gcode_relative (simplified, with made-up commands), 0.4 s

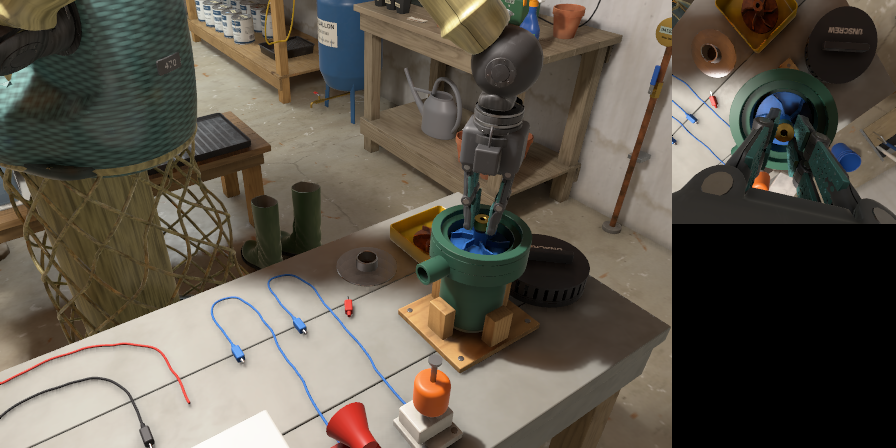R 830 -55 225, 0 1 -100, 100 3 0, 21. Camera 954 -755 688, -39 72 -57, 89 46 -3

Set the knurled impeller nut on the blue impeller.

G91 G1 X-0.1 Y0.2 Z-0.4 A0.5 B-0.3 C-39.3 S1.0
